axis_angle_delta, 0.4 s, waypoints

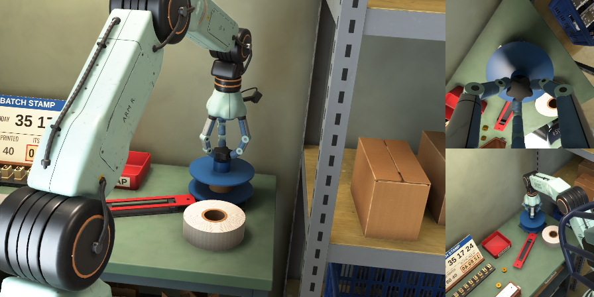R 519 -264 125, 0 0 -100, -100 -8 0, 37, tips 0 -25 146, 20 17 145, -27 10 146. Base. Camera -643 -159 659, 91 -8 -41, -6 -100 5

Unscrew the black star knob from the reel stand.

position: 0.0 0.2 0.1; rotation: 0.00 0.00 1.00 46.6; gripper: 2.3; thumb: 0.0 3.1 -1.7; index: -3.1 -2.5 -2.5; middle: 4.2 -1.4 -2.6
base: 0.0 0.0 0.0
